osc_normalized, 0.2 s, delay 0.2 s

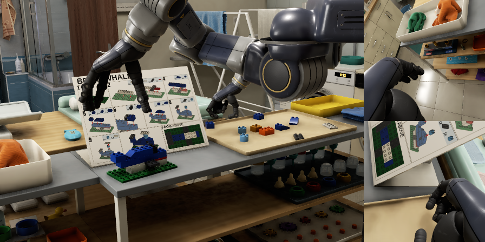R 436 -431 73, -1 0 -100, 98 21 -1, 20, tips 17 22 106, 17 72 107, 6 43 74, -10 40 66, -21 39 60. L 400 332 292, 0 0 -100, -100 0 0, 96, tips 15 12 123, 21 -106 124, 4 -106 125, -13 -107 122, -28 -104 102. Base. Camera -71 1100 487, 39 -89 -25, -92 -39 -3

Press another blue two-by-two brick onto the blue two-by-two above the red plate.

[0.192, -0.226, -0.027, -0.002, 0.002, 0.128, 0.58, 0.000, 0.000, 0.000, 0.000, 0.000, 0.000, 0.000, 0.000, 0.000, 0.000, 0.000, 0.000, 0.000, 0.000, 0.000, 0.003, 0.001, -0.001, 0.000, 0.000, 0.000, -1.00, 0.000, 0.000, 0.000, 0.000, 0.000, 0.000, 0.000, 0.000, 0.000, 0.000, 0.000, 0.000, 0.000, 0.000, 0.000, 0.000, 0.000, 0.000]
